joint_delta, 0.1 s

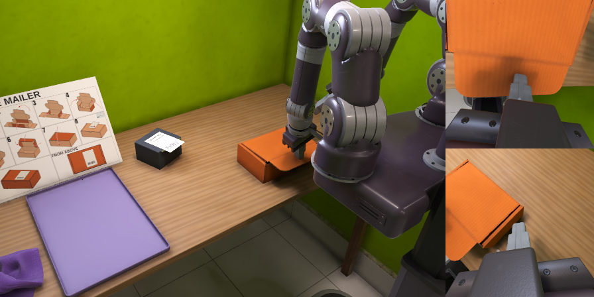R joints 16 17 59 92 -74 -38 8, 460 -167 158, 49 48 -73, 77 -62 11, 0. L joints -24 18 59 99 -46 -17 73, 346 8 101, 18 -31 -93, 0 -95 32, 0. Torso joints 778. Base. Camera -339 771 790, 68 -47 -56, -55 -83 2

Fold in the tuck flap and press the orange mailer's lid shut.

R410578373485337604598500 L499498506497506499494500 B500500500
